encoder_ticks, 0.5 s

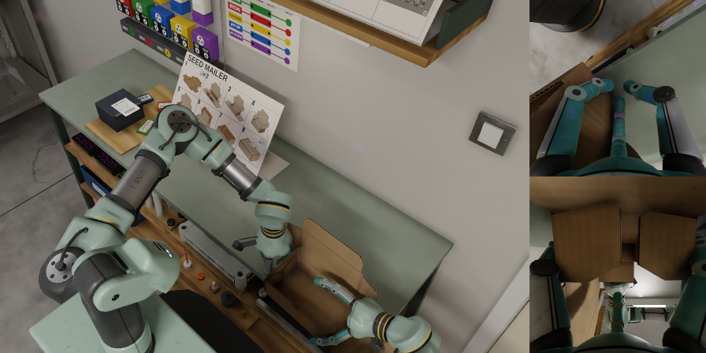R joints 58 48 -78 99 -65 49 34, 465 -66 59, -2 90 -44, -87 20 45, 142, tips 0 -76 148, 81 49 138, -58 33 149. L joints 104 24 -126 106 -103 66 147, 467 116 34, 1 -1 -100, 4 100 -1, 20, tips 0 18 146, 16 -6 146, -18 -6 146. Torso joints 330. Base. Camera -66 -347 1106, 51 47 -72, 68 -73 0
2709,2595,1161,3173,1304,2609,2432,142,0,-76,148,81,49,138,-58,33,149,3231,2317,609,3253,871,2804,3716,20,0,18,146,16,-6,146,-18,-6,146,330,0,0,2048

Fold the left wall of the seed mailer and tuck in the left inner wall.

2708,2591,1162,3174,1305,2602,2439,126,1,-74,149,73,46,143,-58,33,149,3229,2308,608,3251,870,2807,3719,4,0,11,146,6,-4,147,-9,-5,146,330,0,0,2048
